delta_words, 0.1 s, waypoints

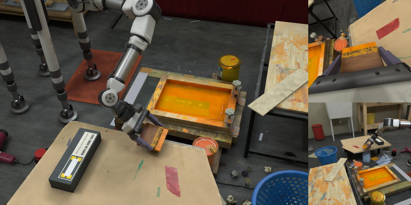R -53 1058 950, 70 67 -24, -32 0 -95, 107. Base. Camera 1359, -3 68 73, 100 5 0

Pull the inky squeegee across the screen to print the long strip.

R right 50 up 3 away 63 tipaway 5 tipleft 14 close 12 B500500500
